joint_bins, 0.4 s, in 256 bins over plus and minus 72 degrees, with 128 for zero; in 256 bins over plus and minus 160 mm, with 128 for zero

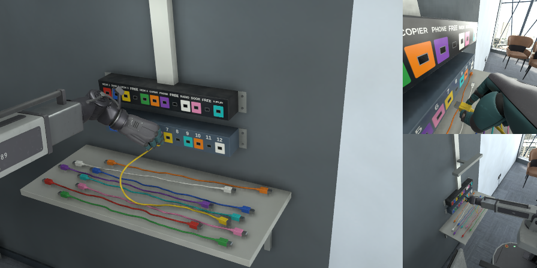R joints -6 83 112 -46 -61 121, 763 -46 154, 56 2 -83, 4 -100 0, 0, tips 17 37 123, 16 62 122, 7 33 70, -8 28 64, -17 31 56. Torso joints 688. Base. Camera -254 -810 820, 76 45 -46, 49 -87 -5

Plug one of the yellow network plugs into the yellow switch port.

130 128 139 130 128 125 0 128 133 125 130 122 126 128 128 128 128 128 128 128 128 128 128 128 128 128
